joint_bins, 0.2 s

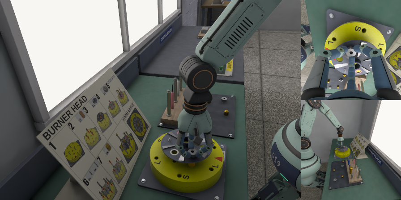R joints -5 14 120 -1 39 45, 394 32 964, 0 0 -100, 77 -64 0, 20, tips 0 -18 146, 17 6 146, -14 11 146. Torso joints 282. Base. Camera 542 529 1448, -5 -86 -51, -99 9 -5

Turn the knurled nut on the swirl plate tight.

129 127 130 128 125 137 9 128 128 128 128 128 128 128 128 128 128 128 128 128
